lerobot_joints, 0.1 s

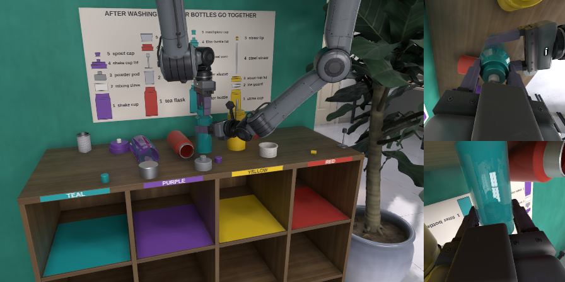R joints 5 7 -63 55 31 22 -154, 435 42 1005, 84 53 -14, -54 84 0, 66. L joints 10 -7 -16 82 -46 -95 -21, 437 43 1073, 0 0 -100, -99 -11 0, 52. Torso joints 767. Base. Camera -744 362 1354, 91 -27 -32, -29 -96 0
{"right_j1.pos": 4.8, "right_j2.pos": 7.1, "right_j3.pos": -63.1, "right_j4.pos": 55.3, "right_j5.pos": 31.3, "right_j6.pos": 21.8, "right_j7.pos": -154.0, "right_grip.pos": 70, "left_j1.pos": 10.1, "left_j2.pos": -7.3, "left_j3.pos": -15.6, "left_j4.pos": 82.2, "left_j5.pos": -45.9, "left_j6.pos": -95.5, "left_j7.pos": -21.3, "left_grip.pos": 56, "t1.pos": 767.1, "forward.pos": 0.0, "left.pos": 0.0, "turn_left.pos": 0.0}

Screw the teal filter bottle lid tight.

{"right_j1.pos": 5.6, "right_j2.pos": 8.2, "right_j3.pos": -63.8, "right_j4.pos": 55.7, "right_j5.pos": 29.8, "right_j6.pos": 22.1, "right_j7.pos": -153.7, "right_grip.pos": 100, "left_j1.pos": 10.3, "left_j2.pos": -7.2, "left_j3.pos": -15.5, "left_j4.pos": 81.9, "left_j5.pos": -46.5, "left_j6.pos": -95.3, "left_j7.pos": -22.2, "left_grip.pos": 70, "t1.pos": 767.1, "forward.pos": -0.1, "left.pos": 0.1, "turn_left.pos": 0.0}
